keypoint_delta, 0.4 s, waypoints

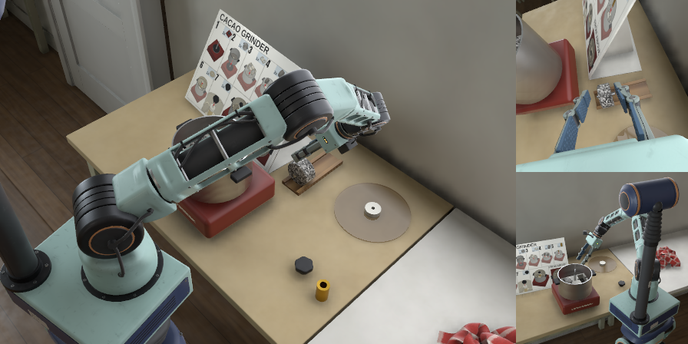R 132 1027 1047, -41 82 41, 73 2 68, 56. Base. Camera 1160, 0 73 69, 100 0 0

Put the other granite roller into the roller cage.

R503531498503499506497499498
